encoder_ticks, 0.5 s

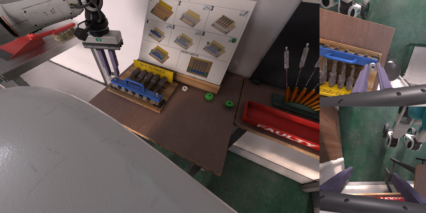R joints 118 76 -86 119 -68 113 -132, 330 -345 224, 0 0 -100, 0 100 0, 128. L joints 91 87 -85 102 -89 96 -133, 378 495 87, 0 0 -100, -53 85 0, 25. Torso joints 248. Base. Head 38 52. Camera 129 46 450, 49 38 -78, 62 -79 0
3392,2909,1065,3402,1279,3333,549,128,3085,3040,1080,3205,1037,3142,530,25,248,0,0,2048,2480,2636

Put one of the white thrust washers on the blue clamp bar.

3392,2908,1065,3402,1279,3333,549,128,3073,3046,1073,3211,1032,3116,530,0,248,0,0,2048,2480,2636
